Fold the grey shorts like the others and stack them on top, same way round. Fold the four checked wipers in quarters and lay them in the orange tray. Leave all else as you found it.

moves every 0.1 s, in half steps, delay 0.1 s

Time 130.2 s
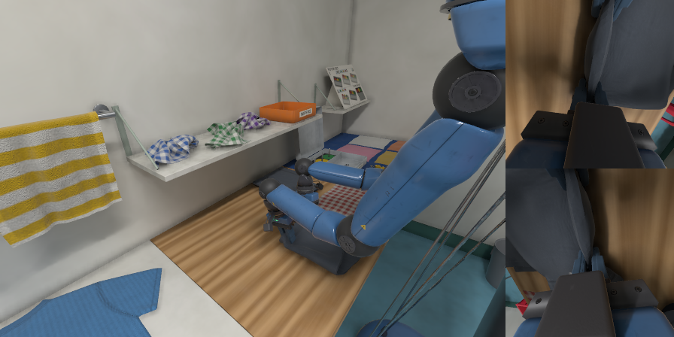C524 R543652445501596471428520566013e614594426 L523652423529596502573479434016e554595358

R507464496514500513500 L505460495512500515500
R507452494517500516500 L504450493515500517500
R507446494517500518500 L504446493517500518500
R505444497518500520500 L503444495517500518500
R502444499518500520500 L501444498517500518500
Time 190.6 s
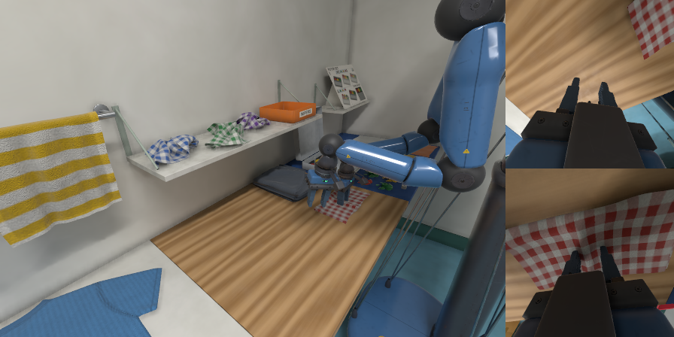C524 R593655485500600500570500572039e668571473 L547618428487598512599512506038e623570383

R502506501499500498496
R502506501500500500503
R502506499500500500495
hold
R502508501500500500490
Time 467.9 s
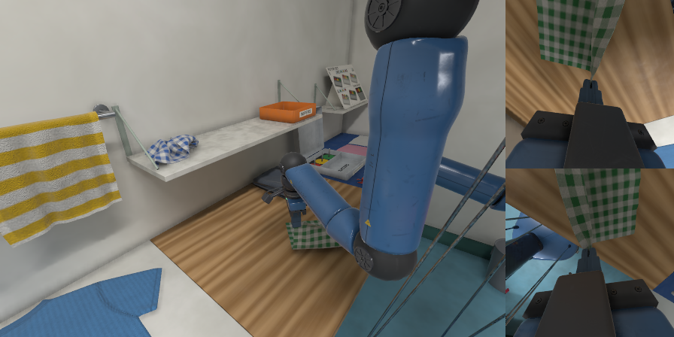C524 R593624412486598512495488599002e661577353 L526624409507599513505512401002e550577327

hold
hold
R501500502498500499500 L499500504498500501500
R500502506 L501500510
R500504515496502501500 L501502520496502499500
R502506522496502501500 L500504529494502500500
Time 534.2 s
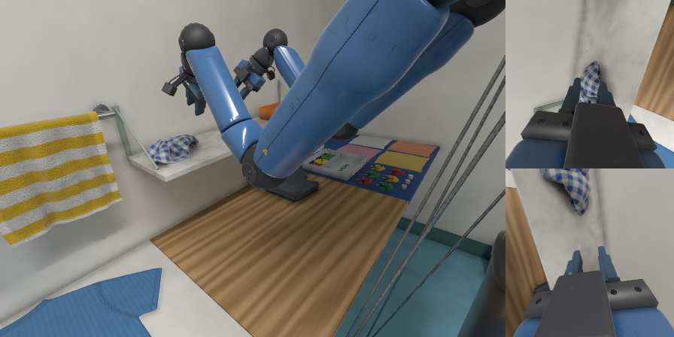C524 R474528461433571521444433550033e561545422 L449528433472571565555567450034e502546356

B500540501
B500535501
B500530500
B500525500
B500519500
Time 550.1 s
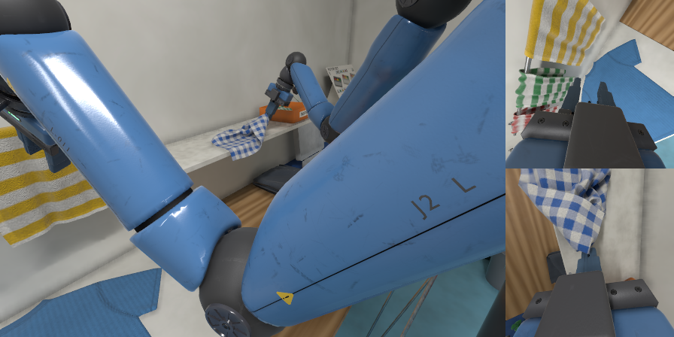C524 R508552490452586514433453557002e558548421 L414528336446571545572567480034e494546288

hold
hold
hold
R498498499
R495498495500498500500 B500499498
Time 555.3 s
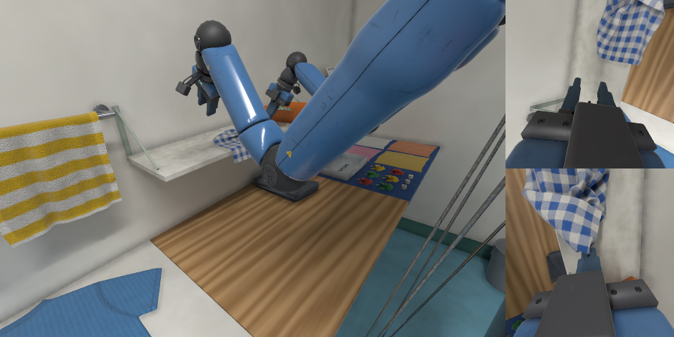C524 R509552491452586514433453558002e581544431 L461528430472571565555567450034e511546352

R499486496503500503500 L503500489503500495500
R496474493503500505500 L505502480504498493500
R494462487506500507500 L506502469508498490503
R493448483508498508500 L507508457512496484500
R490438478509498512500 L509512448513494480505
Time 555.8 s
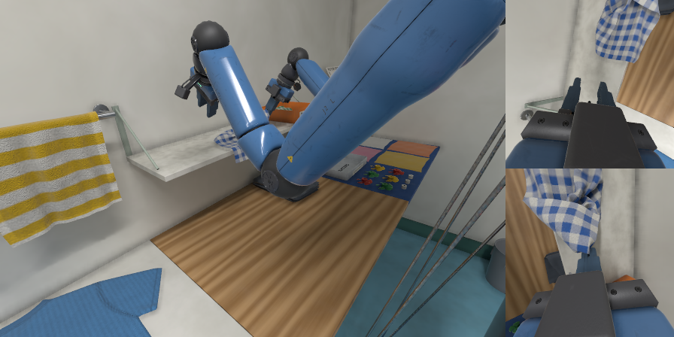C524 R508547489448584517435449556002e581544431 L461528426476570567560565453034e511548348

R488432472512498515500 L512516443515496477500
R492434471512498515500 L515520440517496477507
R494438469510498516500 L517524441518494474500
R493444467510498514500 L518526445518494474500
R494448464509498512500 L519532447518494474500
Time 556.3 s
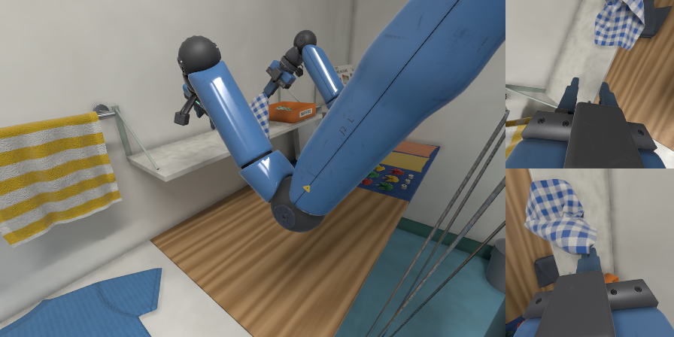C524 R505529482437574524442435548002e580545429 L465533410487563576575557466041e515556333

R498450461508498512500 L519540449516496475500
R499456459507496511500 L518546452516496475500
R500462461506496509500 L519548454517494477504
R501468458507498511500 L520548457517494477500
R503476456507498511500 L520550459517496477505
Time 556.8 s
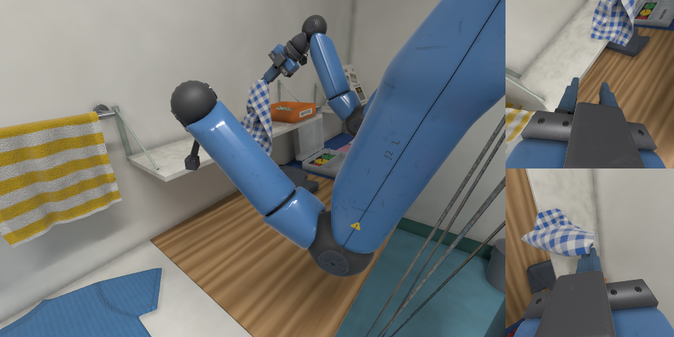C524 R505516471430565528448426542002e578545426 L470545396496552586588542479041e529564317

R505486455504498507500 L521550461516496475500
R506494455503498505500 L519550462516494475500
R506500453503498505500 L517550464516494475500
R507500450 L518552466518494474503
R510502452501498504500 L518550468516494475500
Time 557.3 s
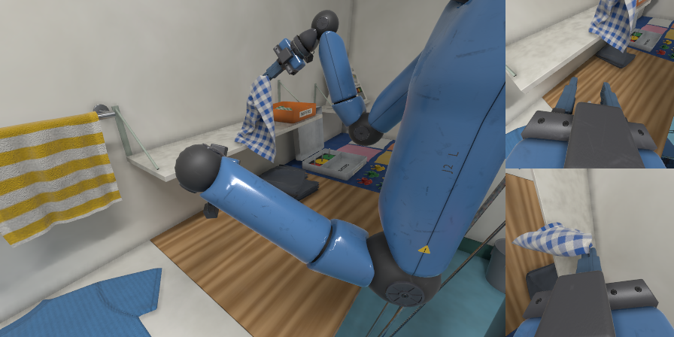C524 R506513458425559530453420537002e579550419 L476559386502537593597522489046e545566308

R510504452501496504500 L517548471515496477500
R509504458 L515540477514496482500
R508504469501498502500 L510532485510496485500
R504504478 L506522490507498488500
R503502487501500502500 L505512495
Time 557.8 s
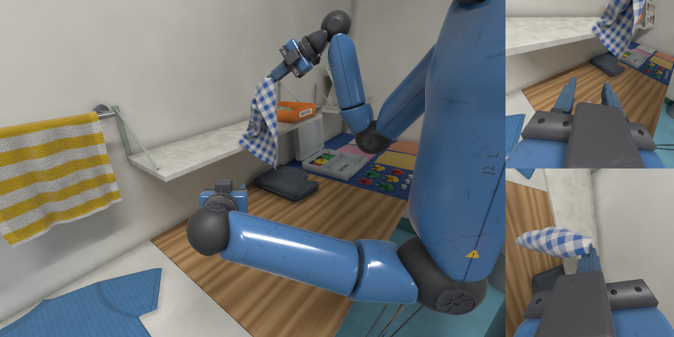C524 R509513446422556529454419535002e581554412 L480571379503523597600503496049e555566306

L503506497501500498500
R501500498
hold
hold
hold
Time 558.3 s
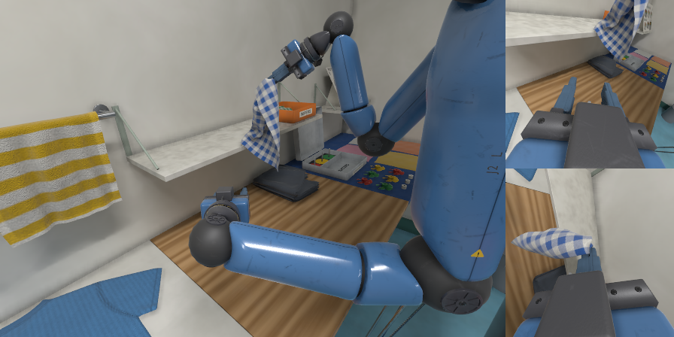C524 R509514444422556529455418535002e582554411 L480573378504520598600500496049e556566306

hold
hold
hold
hold
hold
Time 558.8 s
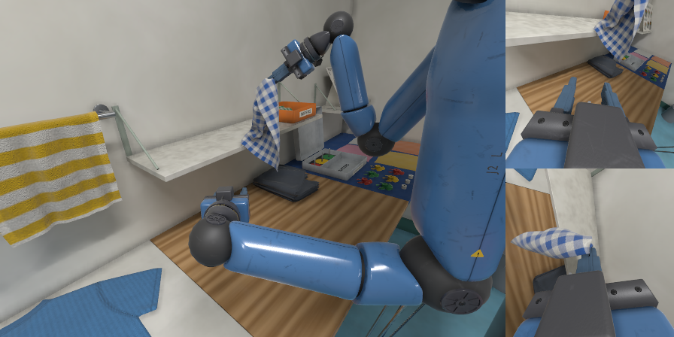C524 R509514444422556529455418535002e582554411 L480573378504521598600500496049e556566306

hold
hold
B500500496
B498500486
B497499472
R502498501 B496499459
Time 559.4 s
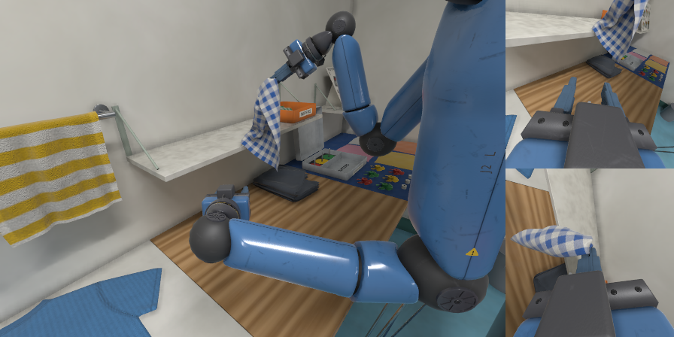C524 R512514447423556531455418537002e584554411 L482573381507521598600500493049e556566306

B494498448
B493498439
B493498432
B493499429
B492499429
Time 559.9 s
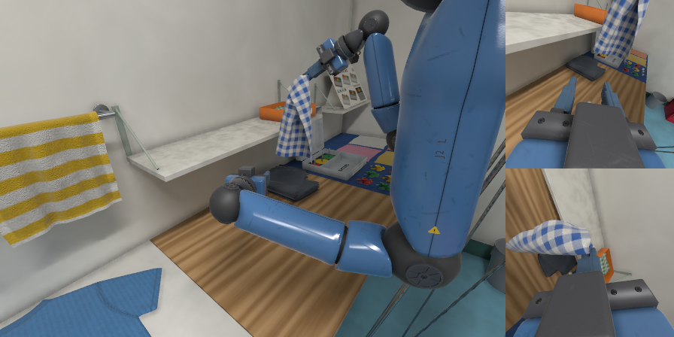C524 R544514462432556548465418546002e603554411 L499573405529521594596500471049e554566314

B492499431
B493498436
B494498444
B495499454
B496499465
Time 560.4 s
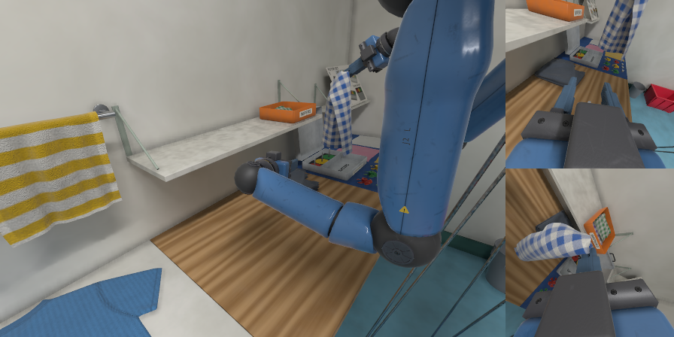C524 R580514469445556563477418553002e626554405 L523573424551521584586500448049e554566324

B498499479
hold
hold
hold
hold
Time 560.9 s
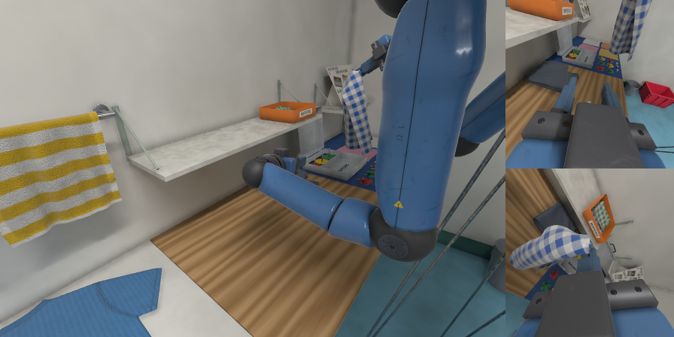C524 R588514469449556566480418554002e632554402 L528573428555521581583500444049e555566327

hold
hold
hold
hold
hold
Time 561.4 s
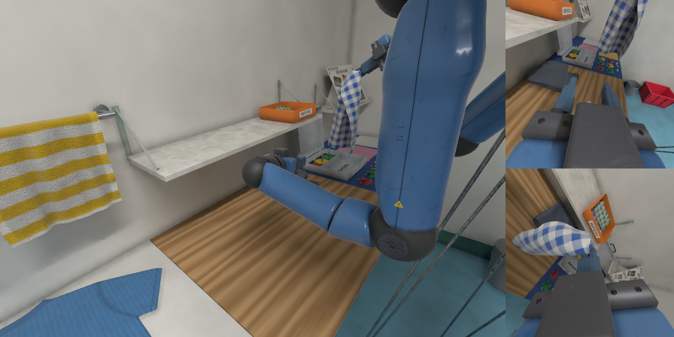C524 R588514469449556566480418554002e632554402 L528573428555521581583500444049e555566327

hold
hold
hold
hold
hold
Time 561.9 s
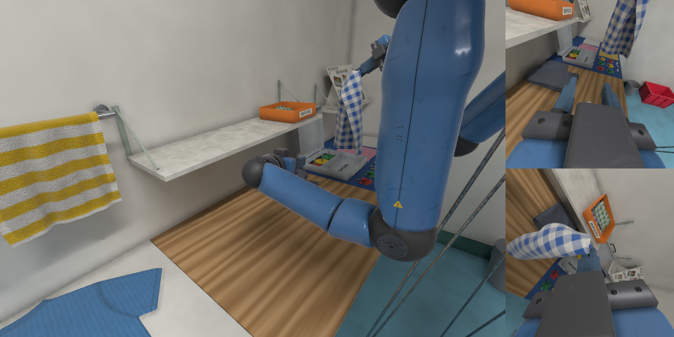C524 R588514469449556566480418554002e632554402 L528573428555521581583500444049e555566327

hold
hold
hold
hold
hold
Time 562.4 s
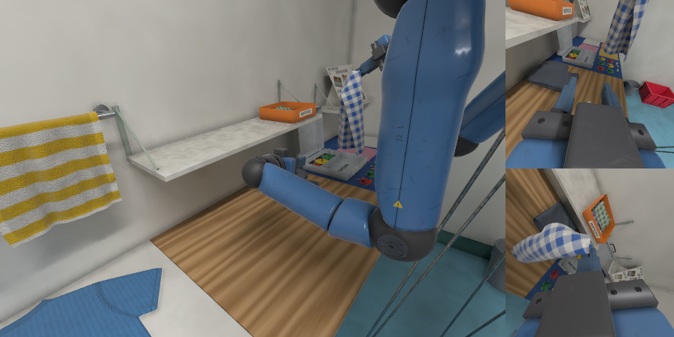C524 R588514469449556566480418554002e632554402 L528573428555521581583500444049e555566327

hold
hold
hold
hold
hold
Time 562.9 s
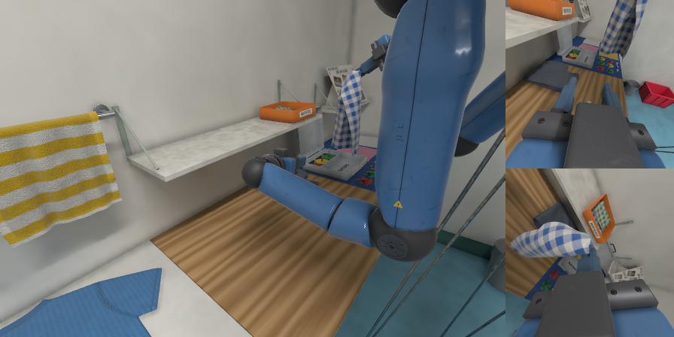C524 R588514469449556566480418554002e632554402 L528573428555521581583500444049e555566327

hold
hold
hold
hold
hold
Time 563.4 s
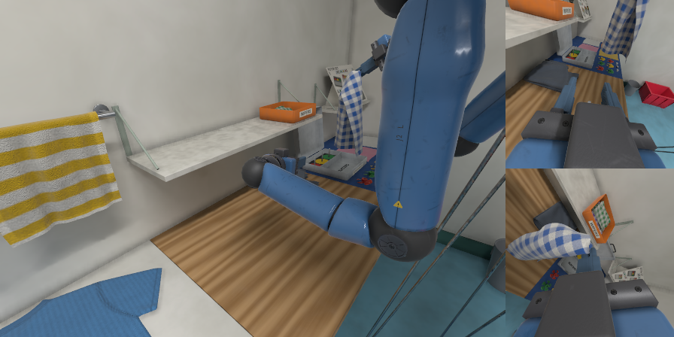C524 R588514469449556566480418554002e632554402 L528573428555521581583500444049e555566327

hold
hold
hold
hold
hold
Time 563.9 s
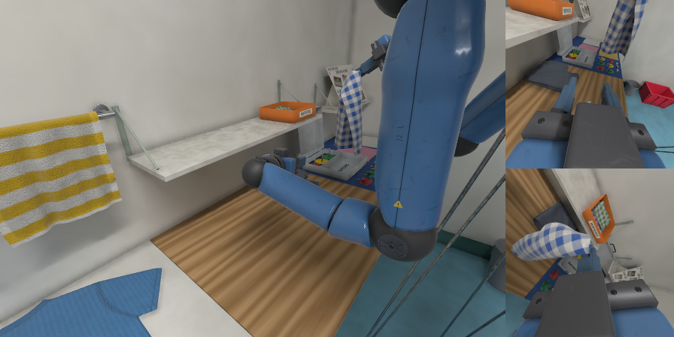C524 R588514469449556566480418554002e632554402 L528573428555521581583500444049e555566327

hold
hold
hold
hold
hold
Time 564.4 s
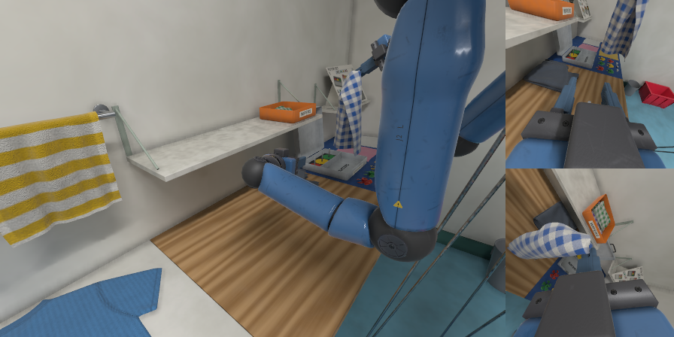C524 R588514469449556566480418554002e632554402 L528573428555521581583500444049e555566327

hold
hold
hold
hold
hold
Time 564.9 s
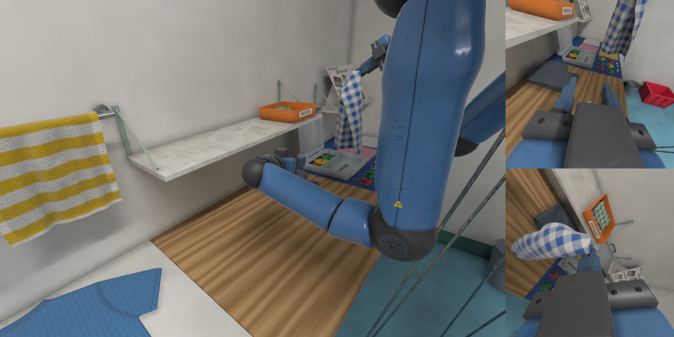C524 R588514469449556566480418554002e632554402 L528573428555521581583500444049e555566327

hold
hold
hold
hold
hold
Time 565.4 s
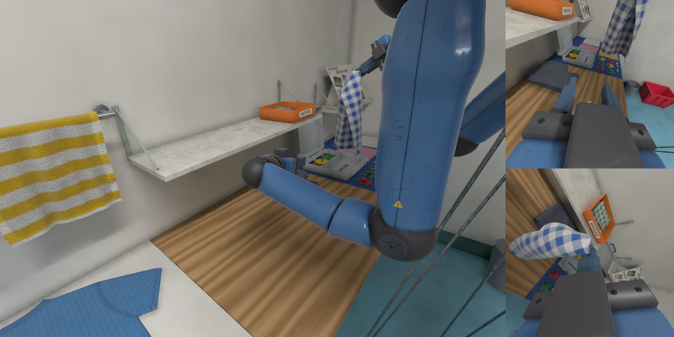C524 R588514469449556566480418554002e632554402 L528573428555521581583500444049e555566327

hold
hold
hold
hold
hold
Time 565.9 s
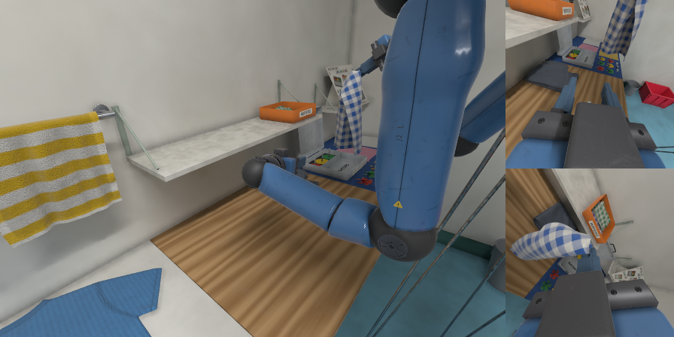C524 R588514469449556566480418554002e632554402 L528573428555521581583500444049e555566327

L506500500
L515500500499502498500
L525502501501504496500
L538502504501506496500
L552502507500506494500
L560504509502508493500
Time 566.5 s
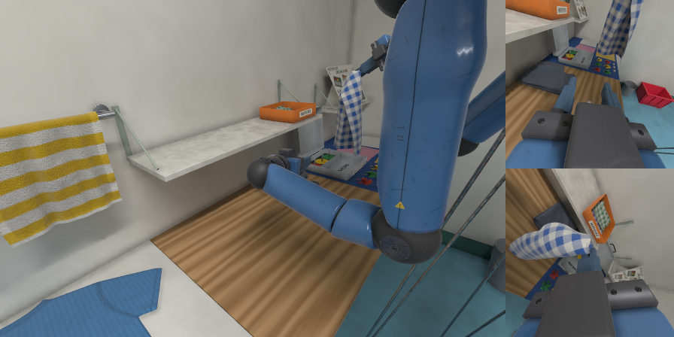C524 R588514469449556566480418554002e632554402 L534573429558519579581498442049e556566325

L563506510502510491500
L564506514500510492500
L564506516500508492500
L564506516502508491497
L563506518502510491500
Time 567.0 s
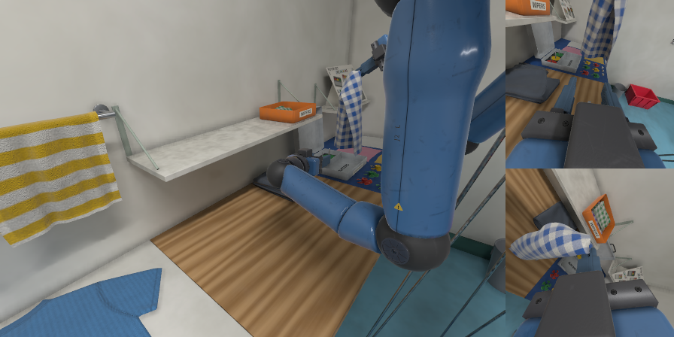C524 R588514469449556566480418554002e632554402 L553575433566513574575492435049e555565321

L562508523502510491500
L563508525502510491500
L561506525502510491500
L557508528500508494500
L556510530501504496500
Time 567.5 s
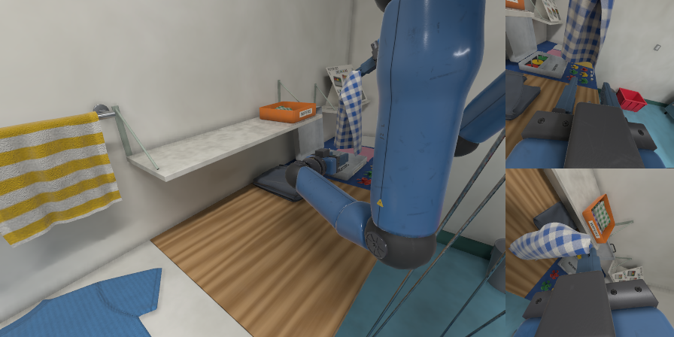C524 R588514469449556566480418554002e632554402 L569577439573506568568488428046e551566323

L556510532501504496497
L555510535499504498497
L550506538499502498500
L547504537
L540502533
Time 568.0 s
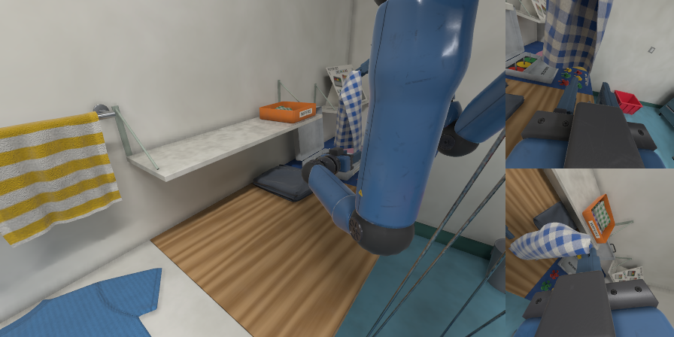C524 R588514469449556566480418554002e632554402 L584579449576504565565485426043e548566332

L530500525
L519500518
L513500509
L505498505
hold
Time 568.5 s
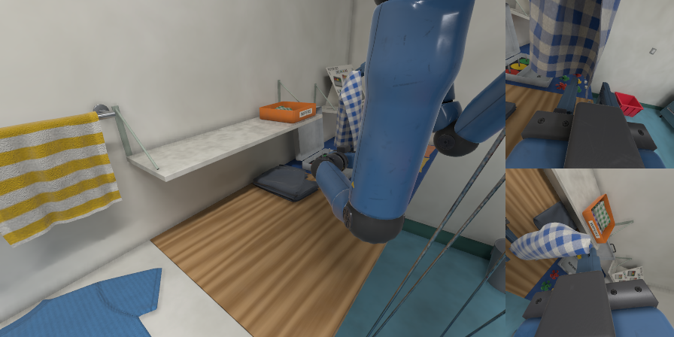C524 R588514470449556566480418554002e632554402 L592580455575503566565485426043e548566338

hold
hold
hold
hold
L499500498500500500490
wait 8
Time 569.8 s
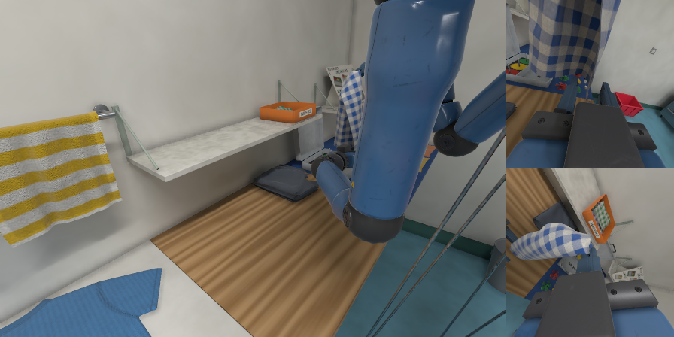C524 R588514469449556566480418554002e632554402 L592580455575504566565485426037e548566338

hold
L500500500500500500489
hold
hold
L500498500
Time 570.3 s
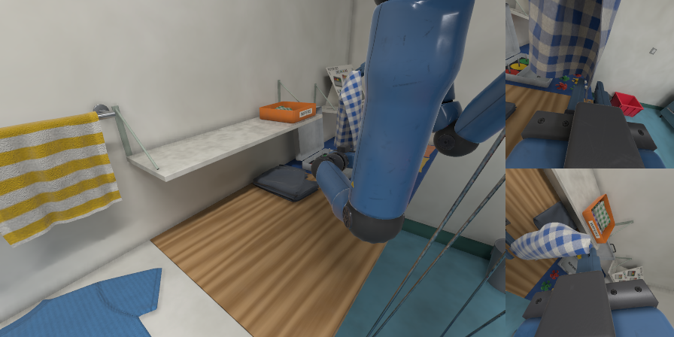C524 R588514469449556566480418554002e632554402 L592580455575504566565485426022e548566338

L500498500500500500489
hold
hold
hold
L500500500500500500489
hold
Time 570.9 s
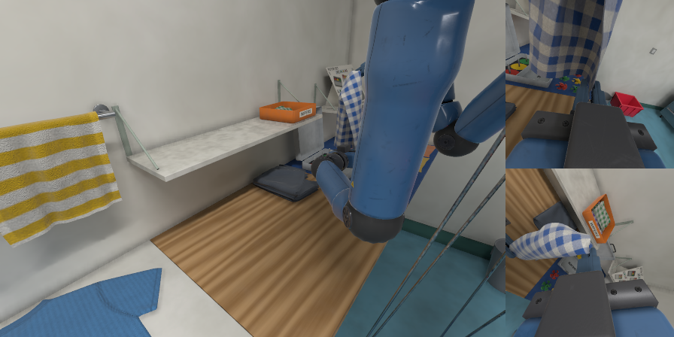C524 R588514469449556566480418554002e632554402 L592580455575504566565485426011e548566338

hold
hold
hold
hold
hold
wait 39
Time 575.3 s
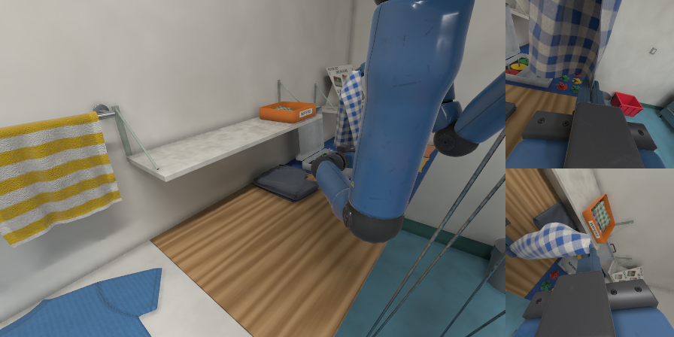C524 R588514469449556566480418554002e632554402 L592580456575504566565485426006e548566338

hold
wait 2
R502502499 L498498501501500504500
R502504501498498501500 L494496500500500506500
R505508503 L489494497499502513500
R509514504497496503500 L484492496501502518500
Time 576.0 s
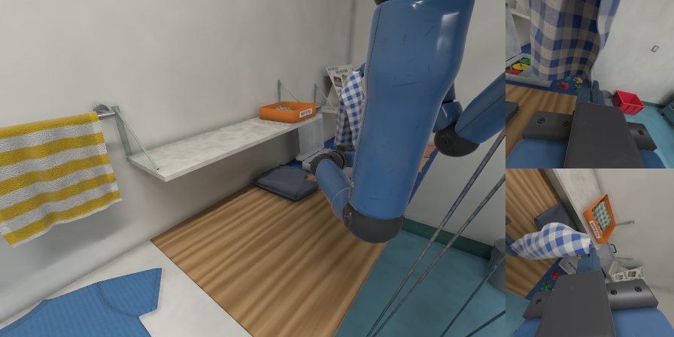C524 R588515470448556565480419554002e633554402 L591579455575507565566487426006e548566338

R512520507495494503500 L478488496500500525500
R514522507493494504500 L476486494500500529500
R516524506493494504500 L471484493498502532500
R516526506495492503500 L469484494499502534500
R514528507494492502500 L470482496501500533500
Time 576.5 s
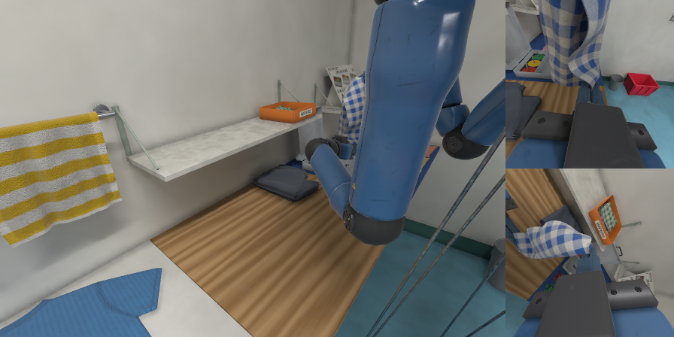C524 R592521472443558559479421557002e638556401 L584576454572527564566504425006e548566337

R512528505492494502500 L468480496501500533500
R511528503493494504500 L468480496499500534500
R511528503493492504500 L470482496499502534500
R511528503493492504500 L470480496499502535500
R511528501493494504500 L470478498499500535500
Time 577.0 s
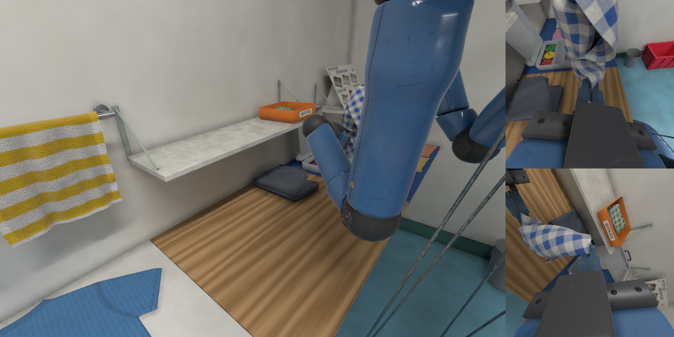C524 R595529473437559550477424561002e643558398 L575571453560549563560525424006e548566339

R508528500494494502500 L470478498499500534500
R508530500494494502500 L470478498499502534500
R508530500495494503500 L470476498501502533500
R510530499495494503500 L470474498501500533500
R510532497494494502500 L470476498499500534500
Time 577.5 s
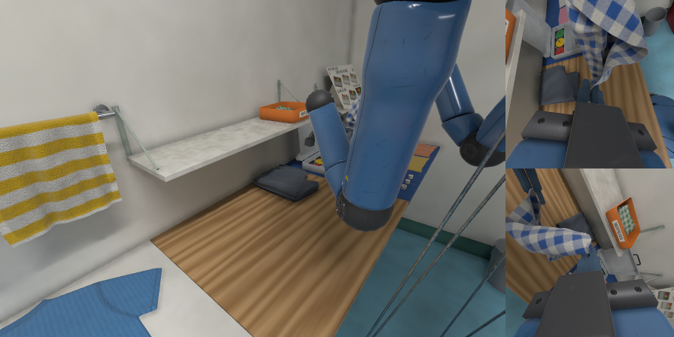C524 R598537473433560543475427564002e646560395 L566564452541566563548543424006e547565345

R508530498494494502500 L470474498499502534500
R508530498495494503500 L468474498499502534500
R508532498495494503500 L469472500499500534500
R508534498494494502500 L471472500499500535500
R505532497494494502500 L471470500499502535500
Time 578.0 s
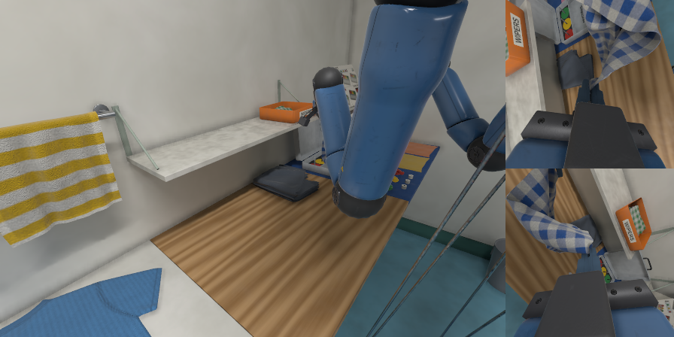C524 R600546473429561535473430566002e649561391 L558557451518577562532555423006e548564353

R505532497494494502500 L471470502501502533500
R505532497494494502500 L473472501500500531500
R505526497495496503500 L477476500499500525500
R503520495497498503500 L484480500499500521500
R501514496498498501500 L488486501500500515500
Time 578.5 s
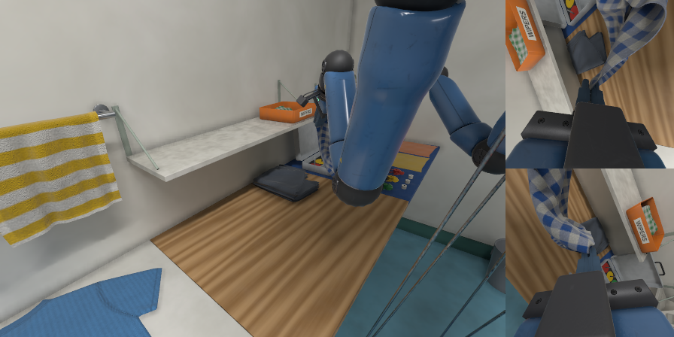C524 R601555472426561529471432568002e650562388 L551550451496579561514561422006e550562361

R501508498498498501528 L492492500500500508500
L496496499
hold
hold
hold
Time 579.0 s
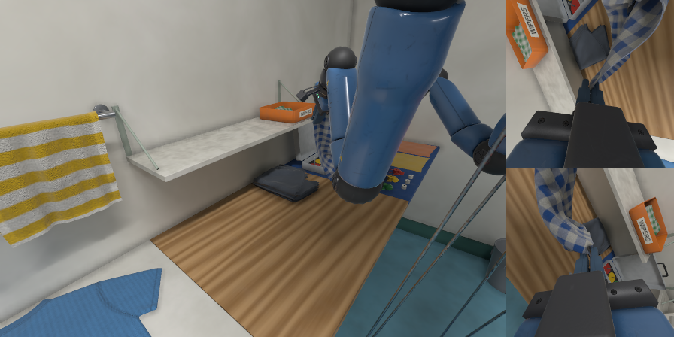C524 R601556472425561527470433568015e650563388 L549548452492579561511562422006e550561362

hold
hold
hold
hold
hold
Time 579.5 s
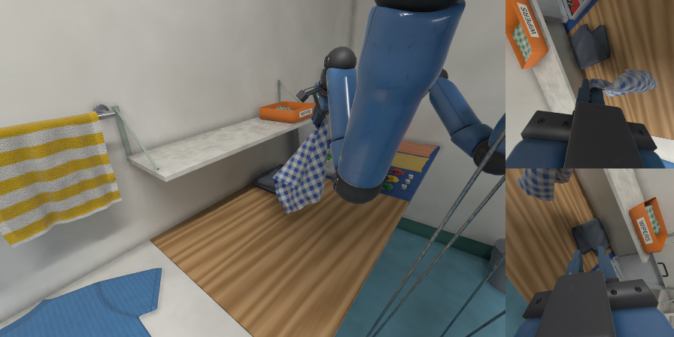C524 R601556472425561527470433568030e650563388 L549548452492579561511562422006e550561362

hold
R501504498498500501500
R505510497495502503500
R511518495492506508500
R516526491487508514504
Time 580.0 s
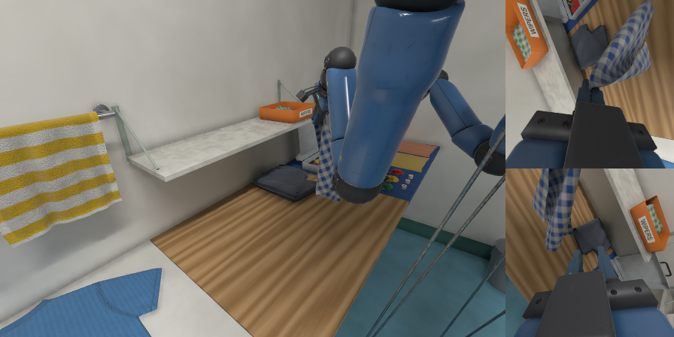C524 R602558471424560527473434570030e650563387 L549548452492579561511562422006e550561362

R519536487484510517500
R523546486480512520507
R522550484477512521500
R520552482477512521509
R518554483477514523500
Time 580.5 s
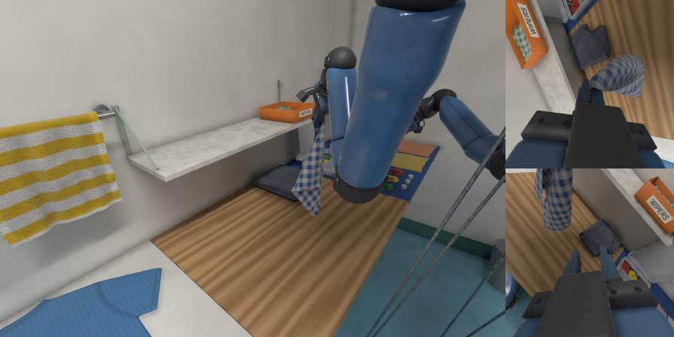C524 R608570467417551525492446584039e653565378 L549548451492579561511562422006e550561362

R518554481477514523500
R517556479477512523500
R517560477477512521503
R512564474479514520500
R507564471479514520500
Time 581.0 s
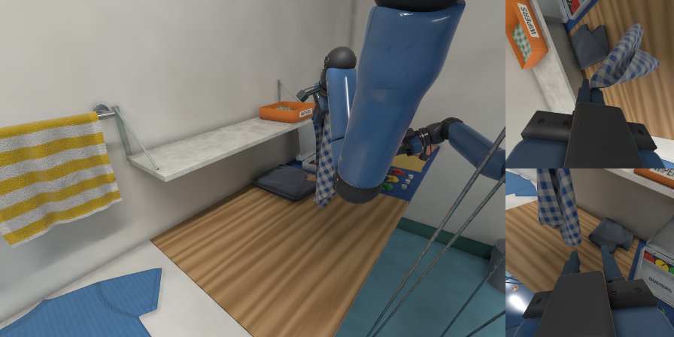C524 R613586462411537526513466593042e653566369 L549548452492579561511562422006e550561362

R501562466479512520500
R496560464480512520503
R494560464480510518500
R494556464482510517500
R494546471485510514500
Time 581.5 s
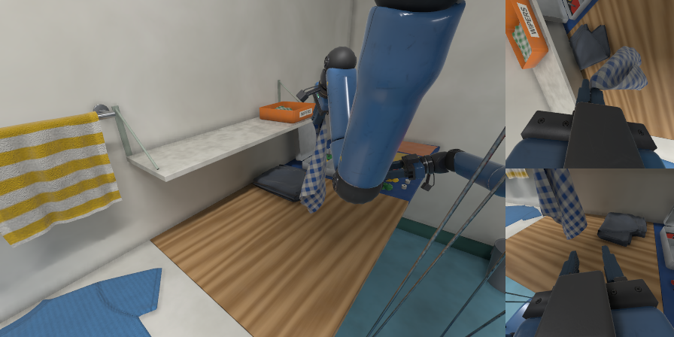C524 R612603452408525530528489595045e652566360 L549548451492579561511562422006e550561362

R493538475488506509500
R495526483491504506500
R497514490495502505500
R499506496
hold
